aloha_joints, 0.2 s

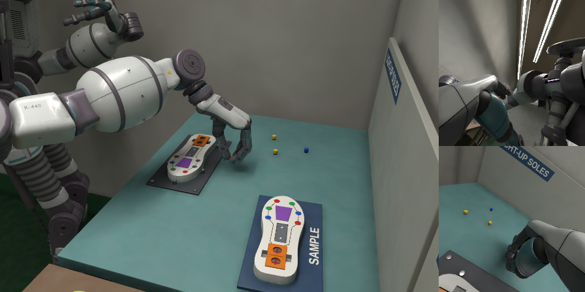R joints 16 49 -26 115 14 -78 65, 576 -364 44, 2 -1 -100, 89 -46 2, 1, tips 21 46 153, 33 68 155, 9 67 154. L joints -9 13 -6 133 127 -93 0, 164 39 345, -87 -49 1, -40 72 -57, 119, tips 21 13 152, 30 -130 154, 6 -130 154. Torso joints 569. Base. Camera 395 -1182 525, 16 86 -48, 99 -17 1
[-0.150, 0.233, -0.106, 2.325, 2.211, -1.624, 0.005, 1.00, 0.021, 0.013, 0.152, 0.030, -0.130, 0.154, 0.006, -0.130, 0.154, 0.272, 0.860, -0.459, 2.005, 0.242, -1.369, 1.132, 0.01, 0.021, 0.046, 0.153, 0.033, 0.068, 0.155, 0.009, 0.067, 0.154, 0.569, 0.000, 0.000, 0.000]

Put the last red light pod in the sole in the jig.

[-0.147, 0.232, -0.106, 2.328, 2.210, -1.623, 0.006, 1.00, 0.021, 0.013, 0.152, 0.030, -0.130, 0.154, 0.006, -0.130, 0.154, 0.263, 0.899, -0.441, 2.087, 0.270, -1.423, 1.154, 0.00, 0.022, 0.050, 0.152, 0.033, 0.065, 0.154, 0.009, 0.066, 0.154, 0.568, 0.000, 0.000, 0.000]
